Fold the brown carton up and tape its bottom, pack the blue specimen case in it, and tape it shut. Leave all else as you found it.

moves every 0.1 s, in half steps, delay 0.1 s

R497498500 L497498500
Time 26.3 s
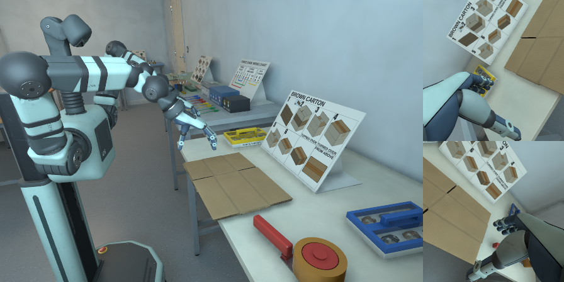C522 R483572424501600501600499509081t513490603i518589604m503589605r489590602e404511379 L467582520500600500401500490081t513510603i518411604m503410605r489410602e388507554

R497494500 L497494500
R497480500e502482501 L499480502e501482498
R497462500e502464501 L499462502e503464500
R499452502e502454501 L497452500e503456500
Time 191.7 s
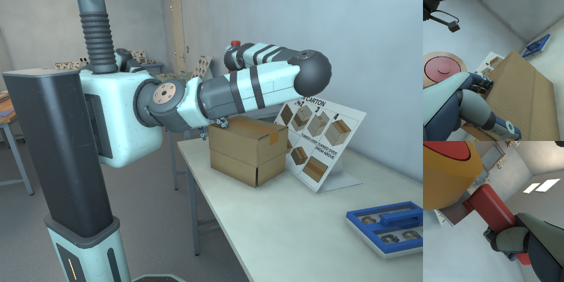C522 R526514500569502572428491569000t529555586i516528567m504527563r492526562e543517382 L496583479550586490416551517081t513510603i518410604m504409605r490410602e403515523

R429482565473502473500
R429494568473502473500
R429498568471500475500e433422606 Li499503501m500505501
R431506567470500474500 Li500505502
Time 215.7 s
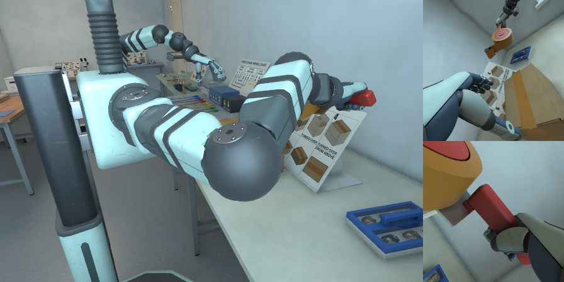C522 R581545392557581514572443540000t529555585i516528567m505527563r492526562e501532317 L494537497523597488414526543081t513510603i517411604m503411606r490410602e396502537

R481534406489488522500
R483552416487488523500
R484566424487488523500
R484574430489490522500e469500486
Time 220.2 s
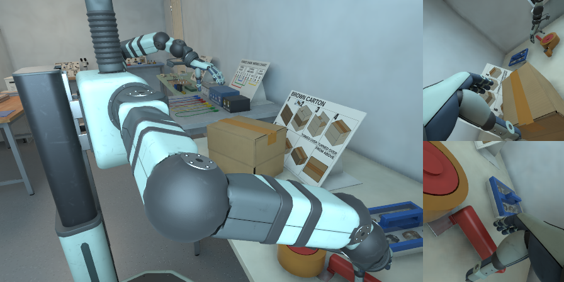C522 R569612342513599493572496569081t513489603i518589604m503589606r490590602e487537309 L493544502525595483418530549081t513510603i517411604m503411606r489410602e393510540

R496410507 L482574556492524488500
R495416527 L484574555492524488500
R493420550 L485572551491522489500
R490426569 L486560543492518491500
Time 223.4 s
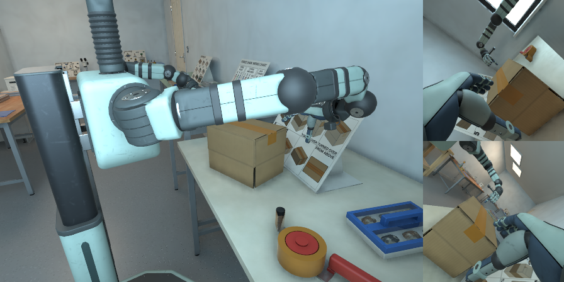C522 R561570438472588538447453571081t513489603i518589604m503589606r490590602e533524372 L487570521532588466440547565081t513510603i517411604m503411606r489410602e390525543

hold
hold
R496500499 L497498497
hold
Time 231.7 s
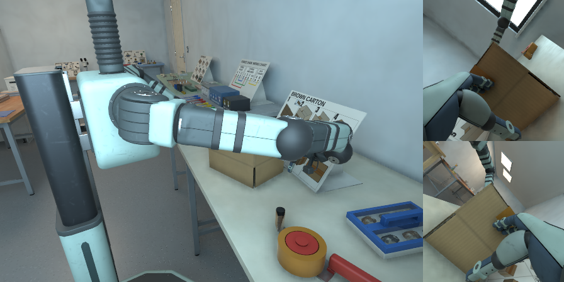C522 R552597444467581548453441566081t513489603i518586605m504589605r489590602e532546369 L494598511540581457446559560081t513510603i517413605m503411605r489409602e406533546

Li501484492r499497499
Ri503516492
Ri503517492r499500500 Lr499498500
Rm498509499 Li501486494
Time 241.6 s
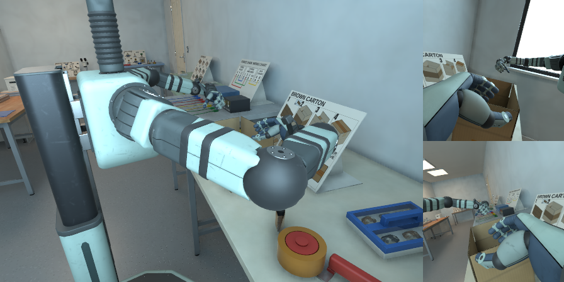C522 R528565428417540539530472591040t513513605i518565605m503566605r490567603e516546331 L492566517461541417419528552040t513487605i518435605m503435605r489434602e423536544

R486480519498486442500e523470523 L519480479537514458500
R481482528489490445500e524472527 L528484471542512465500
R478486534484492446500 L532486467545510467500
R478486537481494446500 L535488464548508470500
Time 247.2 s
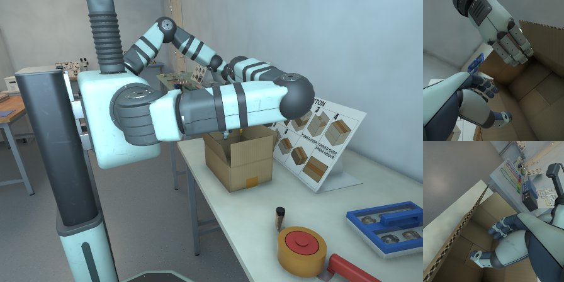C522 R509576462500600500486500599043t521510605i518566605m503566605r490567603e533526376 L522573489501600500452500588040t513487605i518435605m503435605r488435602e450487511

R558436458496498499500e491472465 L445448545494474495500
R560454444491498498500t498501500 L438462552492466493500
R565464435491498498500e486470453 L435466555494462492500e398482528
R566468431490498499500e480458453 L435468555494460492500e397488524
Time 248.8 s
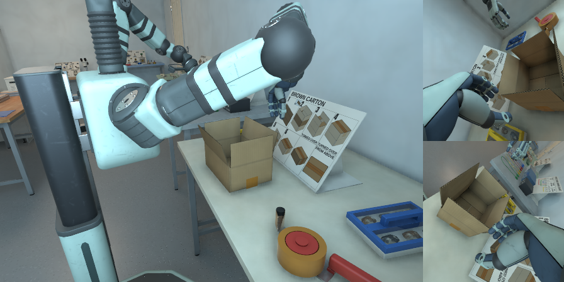C522 R544553430503599486482514597040t513513604i518566605m503566605r490567603e522503355 L489550517518598493411519541040t513487605i518435605m503435605r490434602e415467502

R526488470496500499500e487478502 L474488520497484497500e507492480
R516492479 L482490511e509494487
Le505498497
hold
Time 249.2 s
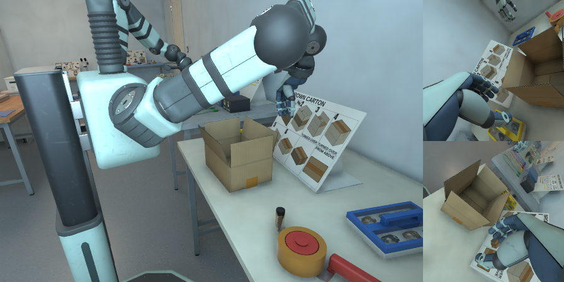C522 R549551425503599483482517597040t513513604i518566605m503566605r490567603e520499355 L485548521520598493408521532040t513487605i518435605m503435605r490434602e415466498

hold
hold
hold
B503495500
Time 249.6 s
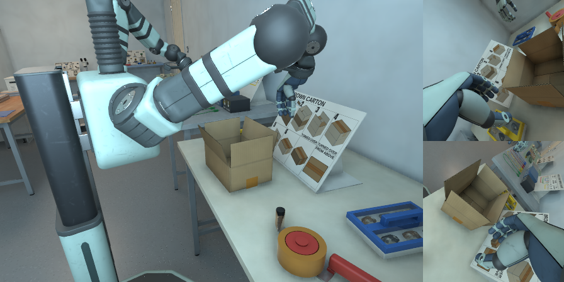C522 R549551425503598483482517597040t513513604i518566605m503566605r490567603e520499355 L485548521520598493408521532040t513487605i518435605m503435605r490434602e415466498

B510485500
B519472500
B526461500
B530455500
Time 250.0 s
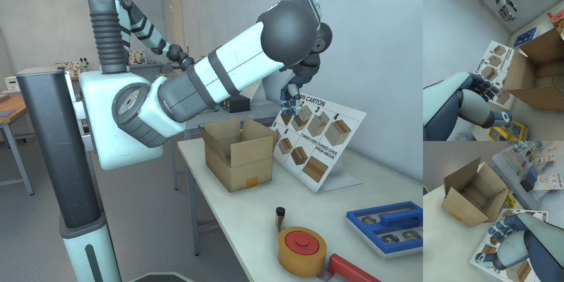C522 R553550422504598483482518597040t513513604i518566605m503566605r490567603e527499352 L490548519521598493408522532040t513487605i518435605m503435605r490434602e422466495

B530455500
B528459500
B521469500
B512481500
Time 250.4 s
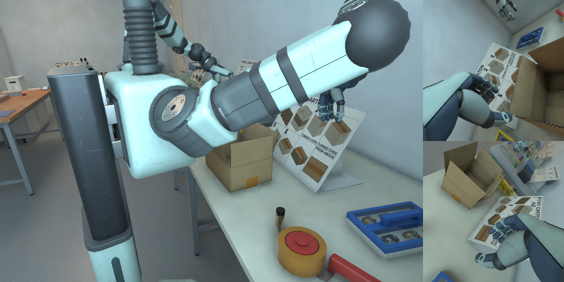C522 R577552410503599483482517597040t513513604i518566605m503566605r490567603e547499341 L513548506519598493408520533040t513487605i518435605m503435605r490434602e442466484

hold
hold
hold
hold
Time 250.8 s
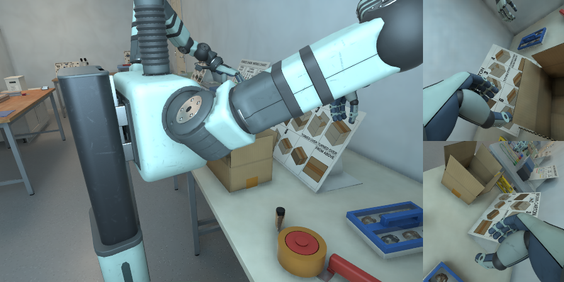C522 R580551408504598483482517597040t513513604i518566605m503566605r490567603e552499338 L516548504520598493408521533040t513487605i518435605m503435605r490434602e446466482

hold
hold
hold
hold
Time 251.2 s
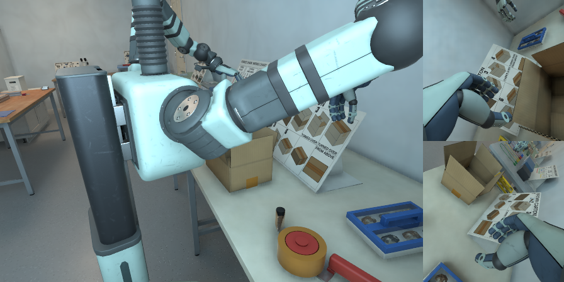C522 R581551408503598483482517597040t513513604i518566605m503566605r490567603e552499338 L517548504520598493408521533040t513487605i518435605m503435605r490434602e447466482

hold
hold
R514510491t500498500i500503500m500502500r500502500
R528522480498500499500
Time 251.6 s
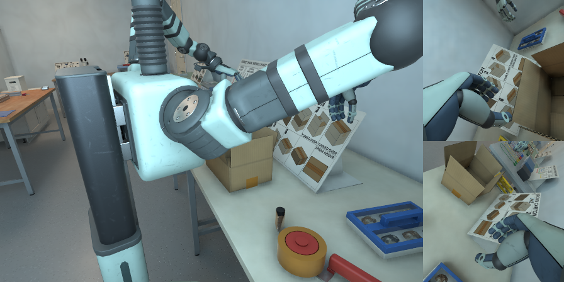C522 R580551408504598483482517597040t513513604i518566605m503566605r490567603e552499338 L516548504520598493408521533040t513487605i518435605m503435605r490434602e447466482

R543536469497500500500t500498500i500502500m500502500
R557544462496500499500
R563548459496500499500
R563548459496500499500
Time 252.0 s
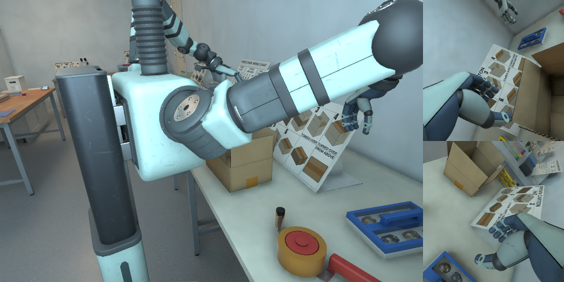C522 R589558402504598481482520596044t512511604i518568605m503568605r490568603e553502339 L517548504520598493408521533040t513487605i518435605m503435605r490434602e447466482

R561548458496500499500
R561546458497500497500
R563548459497500497500
R558548461496500499500
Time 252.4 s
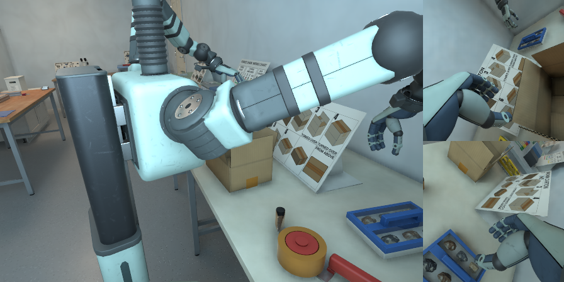C522 R603569393504597478482523596044t512511604i518568605m503568605r490568603e556505343 L517548504520598493408521533040t513487605i518435605m503435605r490434602e447466482

R549538469496500499500
R535526478497500497500
R516512488
hold
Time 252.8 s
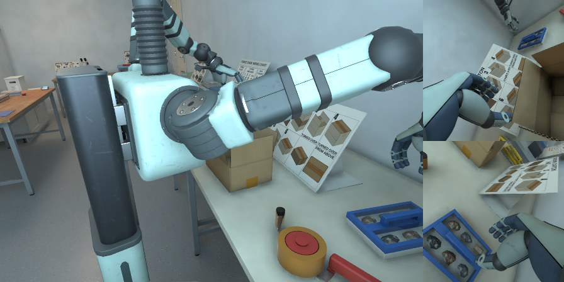C522 R614578385504597475482525595044t512511604i518568605m503568605r490568603e560509351 L517548504520598493408521533040t513487605i518435605m503435605r490434602e447466482

hold
hold
hold
hold
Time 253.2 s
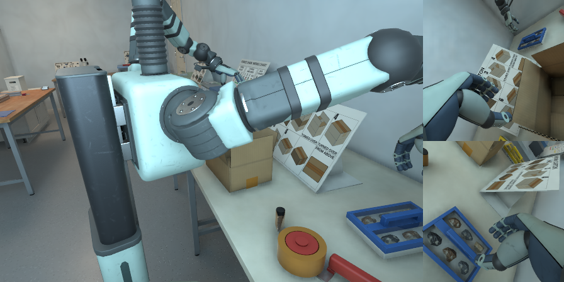C522 R615578385505597475482526595044t512511604i518568605m503568605r490568603e560509351 L516548504520598493408521533040t513487605i518435605m503435605r490434602e447466482

R494522498
R491548492
R489574488e510544477
R489586488e511554478
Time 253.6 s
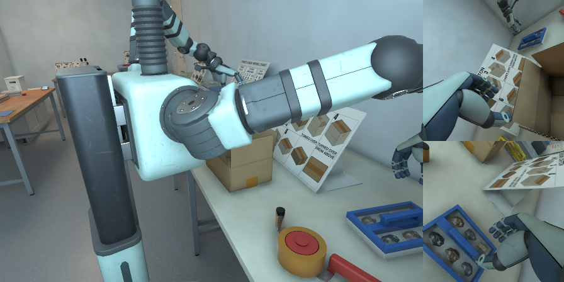C522 R614585384505597475482526595044t512511604i518568605m503568605r490568603e560512349 L516548504520598493408521533040t513487605i518435605m503435605r490434602e447466482

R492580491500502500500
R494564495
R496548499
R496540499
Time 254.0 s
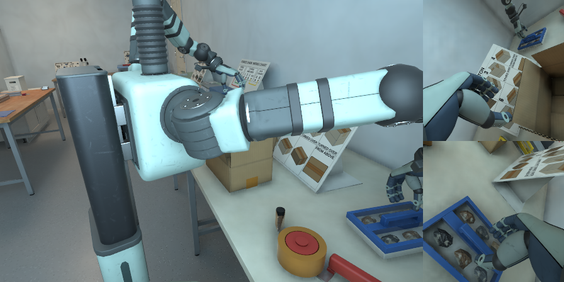C522 R613602382504596474483526595044t512511604i518568605m503568605r490568603e562521345 L517548504520598493408521533040t513487605i518435605m503435605r490434602e447466482

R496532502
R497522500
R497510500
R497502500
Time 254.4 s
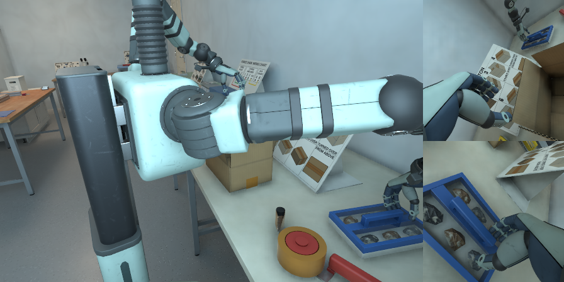C522 R613608382504597474483526595044t512511604i518568605m503568605r490568603e563525346 L517548504520598493408521533040t513487605i518435605m503435605r490434602e447466482

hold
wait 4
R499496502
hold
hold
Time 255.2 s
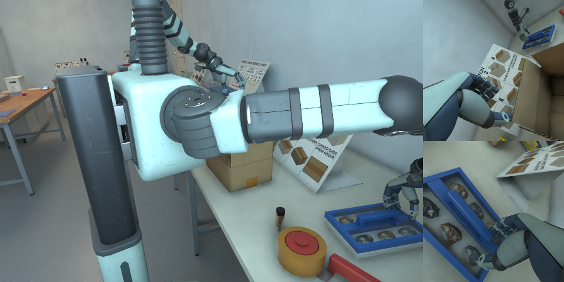C522 R613608382505597474483526595044t512511604i518568605m503568605r490568603e563525346 L517548504520598493408521533040t513487605i518435605m503435605r490434602e447466482

hold
R497472500
R493448499
R464446498
R436462497500502500500
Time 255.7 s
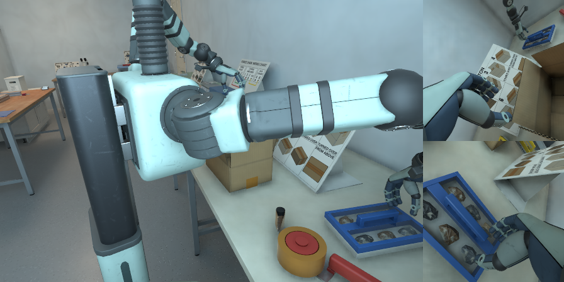C522 R613603382505597474483526595044t512511604i518568605m503568605r490568603e562522345 L517548504520598493408521533040t513487605i518435605m503435605r490434602e447466482

R429484496
R440504498500502500500
R466520499
R489528501
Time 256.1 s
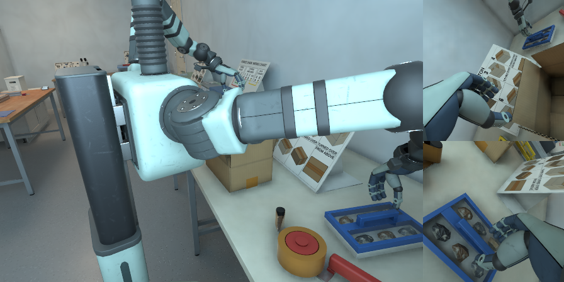C522 R600599382505597474484526595044t512511604i518568605m503568605r490568603e558519332 L516548504520598493408521533040t513487605i518435605m503435605r490434602e447466482

R499534502e508526507
R499532502e508524509
R497526497
R498516499
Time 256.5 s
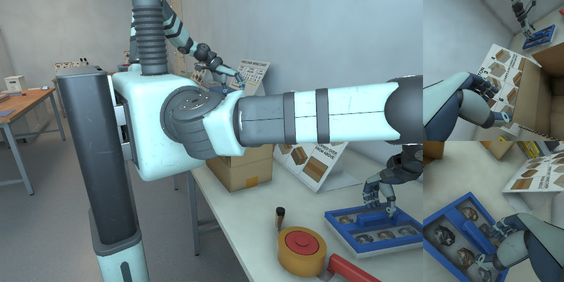C522 R599605382504597474484526595044t512511604i518568605m503568605r490568603e558523332 L517548504520598493408521533040t513487605i518435605m503435605r490434602e447466482

R497508500
hold
hold
hold
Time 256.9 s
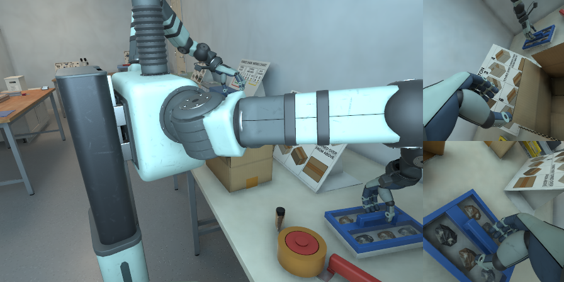C522 R599608382505597474485526595044t512511604i518568605m503568605r490568603e558524332 L517548504520598493408521533040t513487605i518435605m503435605r490434602e447466482

Rt500504500i500496500m500497500r500496500
Rt500505500i500495500m500495500r500495500
Rt500505500i500495500r500495500
Rt500505500i500495500m500495500r500494500
Rt500504500i500495500m500495500r500494500
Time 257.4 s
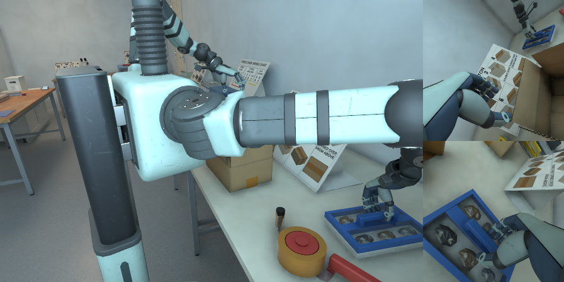C522 R598608382504597474484526595036t513515605i518564605m503564605r490564603e558524332 L517548504520598493408521533040t513487605i518435605m503435605r490434602e447466482

Rt500504500i500495500r500494500
Rt500504500i500495500m500495500r500494500
Rt500504500i500495500m500495500r500494500
Rt500504500i500499500r500494500
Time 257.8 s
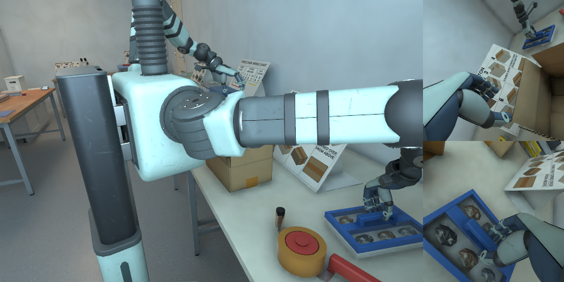C522 R599608382505597474484526595026t513519605i518558606m504559605r490557603e558524332 L517548504520598493408521533040t513487605i518435605m503435605r490434602e447466482

Rt500505500m500495500r500494499
Rt500505500m500495500r500499499
Rt500505500m500495500
Rt500505500m500497500
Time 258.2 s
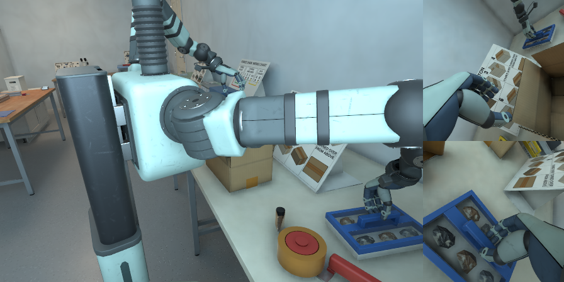C522 R599608382505597474484526595018t513525605i518557606m504553605r490552602e559524332 L517548504520598493408521533040t513487605i518435605m503435605r490434602e447466482

Rt500505498i500496499m500498499
Rt501516494i499490497m500495497r500499500
Rt503526488i499484495m500491496r500497499
Rt503528487i499485495m500490496
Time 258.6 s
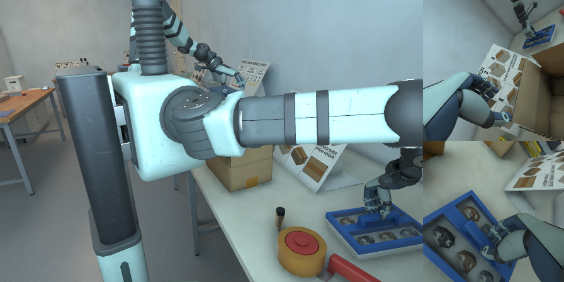C522 R598608382505597474484526595013t513527604i518553605m503553605r490553602e558524332 L517548504520598493408521533040t513487605i518435605m503435605r490434602e447466482

Rm501489495r500496499
Rr500497499
Ri500487495m501491496
Rt503524488i500486495
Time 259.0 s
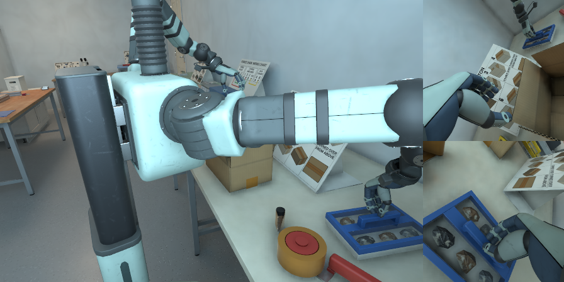C522 R598607382505597474485526595005t513533603i517551604m504551605r490551601e559524332 L516548504520598493408521533040t513487605i518435605m503435605r490434602e447466482

hold
Ri499486494m500490496
R498496499
R497486497t503525487i499485494
R498466499
R497444500
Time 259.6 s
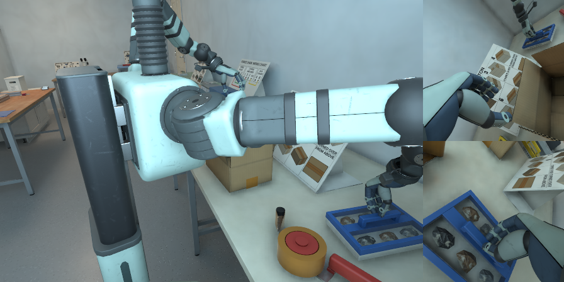C522 R599606382504596474484526595005t513533603i518550604m504551605r490550601e558524332 L517548504520598493408521533040t513487605i518435605m503435605r490434602e447466482

R496424502
R496408502
R497400500
R496394502
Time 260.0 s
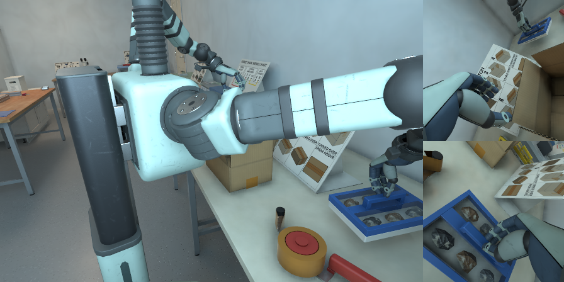C522 R599589382505597475484526595005t513532603i518549604m504550605r490550601e556517331 L517548504520598493408521533040t513487605i518435605m503435605r490434602e446466482

R495392506
R489398512
R486404519e485442526
R484410524e479436532
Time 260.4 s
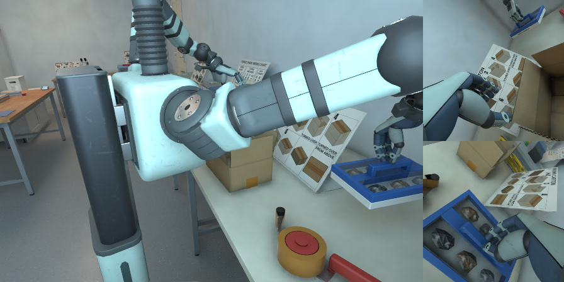C522 R598568384504597475484525595005t513532603i518549604m504550605r490550601e553506333 L517548504520598493408521533040t513487605i518435605m503435605r490434602e447466482

R486420522497502500500e481444534
R488438519e486460531
R492460512500500500500e493478520
Re498492509
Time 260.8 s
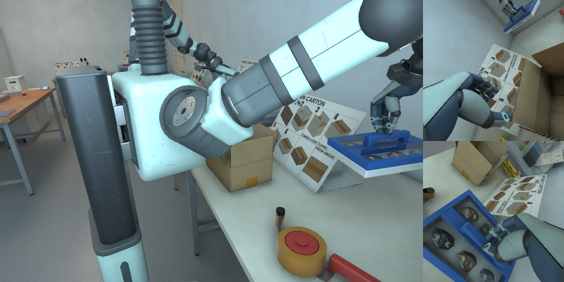C522 R596553389504596474485526595005t513532603i518549604m504550605r490550601e549495338 L516548504520598493408521533040t513487605i518435605m503435605r490434602e447466482

R497496500
R497498500
hold
B498503499
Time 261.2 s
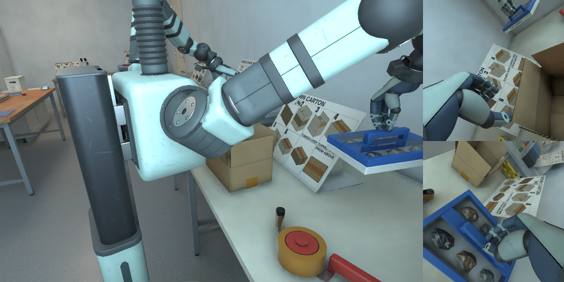C522 R596552389504597474484526595005t513532603i518549604m504550605r490550601e549494339 L517548504520598493408521533040t513487605i518435605m503435605r490434602e447466482

B493511497
B486522493
B478533490
B472542488
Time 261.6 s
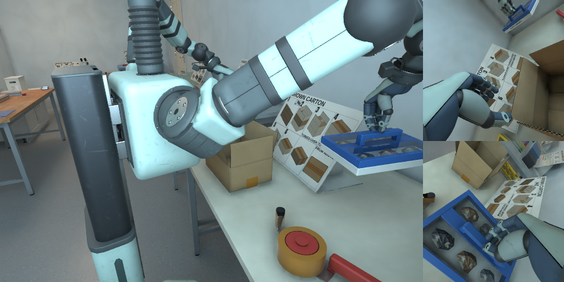C522 R590553390503597475486526596005t513532603i518549604m504550605r490550601e543494341 L513548506519598493408520534040t513487605i518435605m503435605r490434602e442466484

B469548486
B467551484
B466551484
B468549486
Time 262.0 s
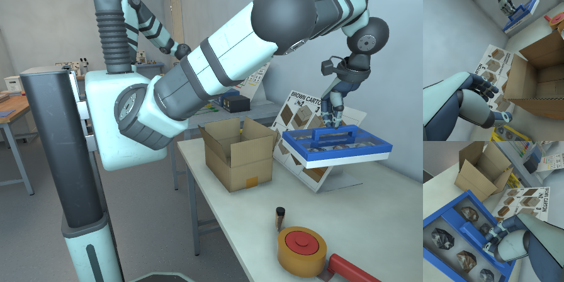C522 R566552397503597474490526596005t513532603i518549604m504550605r490550601e520494348 L494548516520598492410521538040t513487605i518435605m503435605r490434602e425466496

B472543487
B478534490
B484524493
B492512496
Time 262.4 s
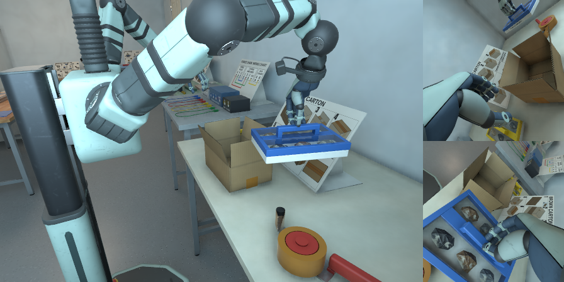C522 R547551403502596474493526596005t513532603i518549604m504550605r490550601e499494357 L479548525519598491411521541040t513487605i518435605m503435605r490434602e410466508

hold
hold
hold
hold
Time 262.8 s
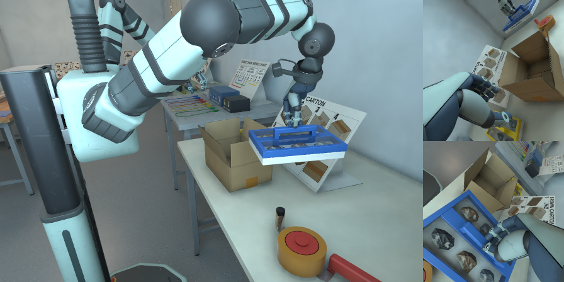C522 R547553403501597474494526596005t513532603i518549604m504550605r490550601e495494358 L480549525519598491411521541040t513487605i518435605m503435605r490434602e407466510

hold
hold
hold
hold
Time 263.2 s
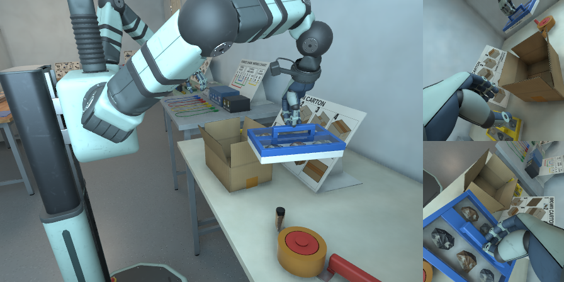C522 R546552403502597474494526596005t513532603i518549604m504550605r490550601e495494358 L478548525519598491411521541040t513487605i518435605m503435605r490434602e407466510

hold
R496496502
R488496516500508500500
R484496534500516500500
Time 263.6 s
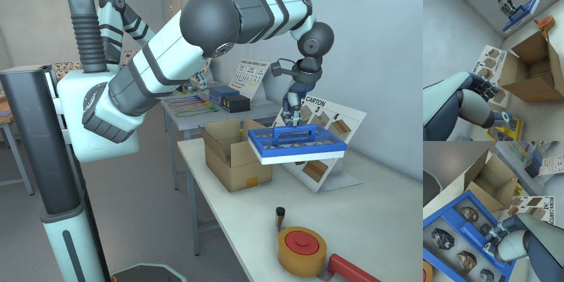C522 R546552403501597474495526596005t513532603i518549604m504550605r490550601e495494358 L479548525519598491411521541040t513487605i518435605m503435605r490434602e407466510

R476498554500524500500
R473498570500532500500
R471498576500534500500
R471498576500536500500
